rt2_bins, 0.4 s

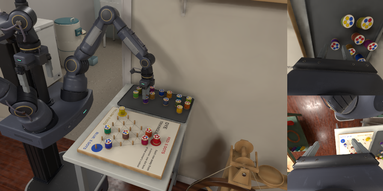R 220 -240 371, 0 0 -100, 0 100 0, 110. L 463 285 59, 0 0 -100, 4 100 0, 46. Base. Camera 813 -786 791, -27 79 -55, 94 35 4

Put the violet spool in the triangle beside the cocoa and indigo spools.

0 128 128 128 128 128 128 0 128 128 108 128 128 128 193 128 128 128
